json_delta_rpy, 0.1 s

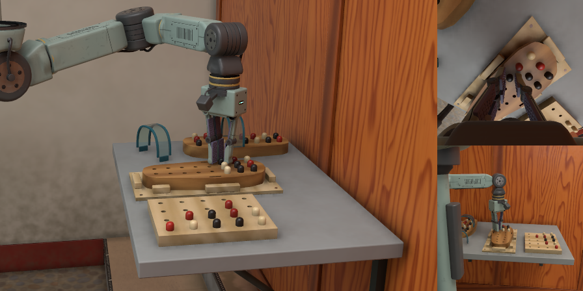R 700 -149 54, 0 0 -100, 74 -67 0, 19. Camera 483 -1427 465, 15 95 -29, 99 -15 3

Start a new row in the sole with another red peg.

{"arm": {"position": {"x": 0.0, "y": 0.0, "z": 6.0}}}
